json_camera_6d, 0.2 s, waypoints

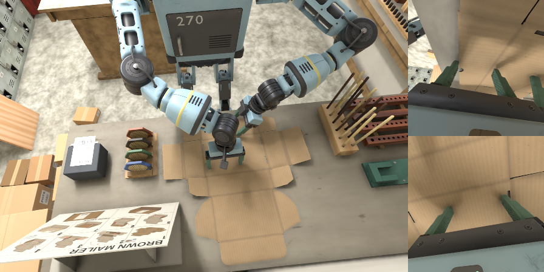R 78 103 874, 6 61 79, -99 13 -3, 106. L 131 -44 940, -45 49 75, 11 86 -50, 73. Base. Camera 840, -4 -46 -89
{"right": {"position": [0.078, 0.103, 0.874], "rotation": [0.123, 0.785, -0.608, -0.991, 0.133, -0.030], "gripper": 0.106}, "left": {"position": [0.131, -0.044, 0.940], "rotation": [0.885, 0.146, 0.442, 0.106, 0.861, -0.497], "gripper": 0.073}, "base": [0.000, 0.000, 0.000]}

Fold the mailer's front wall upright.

{"right": {"position": [0.077, 0.104, 0.896], "rotation": [0.140, 0.804, -0.578, -0.989, 0.142, -0.042], "gripper": 0.106}, "left": {"position": [0.133, -0.035, 0.920], "rotation": [0.878, 0.116, 0.463, 0.125, 0.880, -0.459], "gripper": 0.070}, "base": [0.000, 0.000, 0.000]}
